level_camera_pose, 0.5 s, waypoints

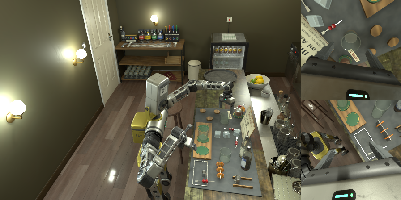R 136 1026 1063, 27 87 42, 84 0 -54, 110. L 503 1104 1522, 0 100 0, -54 0 84, 98. Base. Camera 1249, -4 54 84, 100 8 0
R534757516527587542584500446110 L626776630500600500446500584098 B500500500

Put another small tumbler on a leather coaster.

L626795631
